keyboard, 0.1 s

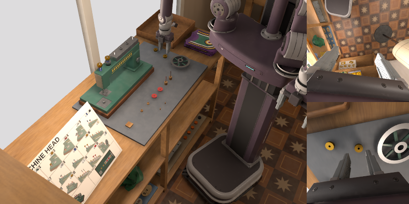R 57 1159 1505, 0 100 0, 84 1 -54, 40. L 461 798 683, 0 100 0, 60 0 -80, 94. Base. Camera 1230, -1 73 68, 100 1 0

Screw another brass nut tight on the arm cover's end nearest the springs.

R> d2 f3 w2
